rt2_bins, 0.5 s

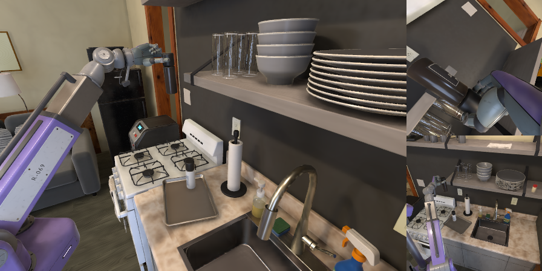R 461 525 637, 100 -5 1, 5 100 7, 38, tips 16 16 122, 24 69 123, 6 69 123, -8 29 64, -17 31 56. Camera 620 -316 689, -3 91 -42, 100 2 -2

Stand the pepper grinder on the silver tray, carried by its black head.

0 129 105 36 128 128 92 191 128 128 128 128 128 128 128 128 128 128 128 128 128 128 128
